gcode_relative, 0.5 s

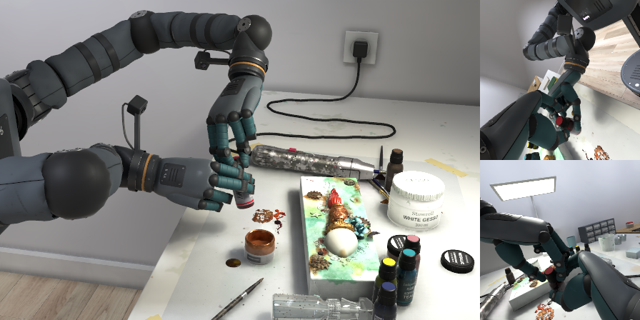R 471 125 88, 69 55 -47, 71 -60 35, 20, tips 16 25 125, 23 60 125, 7 61 125, -10 43 56, -22 41 51. L 461 135 121, 26 -22 -94, 35 93 -12, 20, tips 15 -27 124, 24 -64 126, 6 -62 126, -10 -43 56, -22 -42 51. Camera 620 -708 548, -16 88 -44, 98 19 1

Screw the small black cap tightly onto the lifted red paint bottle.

T1 G91 G1 X0.0 Y0.0 Z0.0 A0.0 B0.0 C0.0 S5.4
T2 G91 G1 X0.0 Y0.0 Z0.0 A0.0 B0.0 C0.0 S33.0
T2 M100 (thumb) -0.1 2.5 0.0
T2 M100 (index) -1.0 -5.7 -1.2
T2 M100 (middle) 0.5 -13.4 -0.8
T2 M100 (ring) 0.3 4.4 7.7
T2 M100 (little) 0.0 1.0 6.6
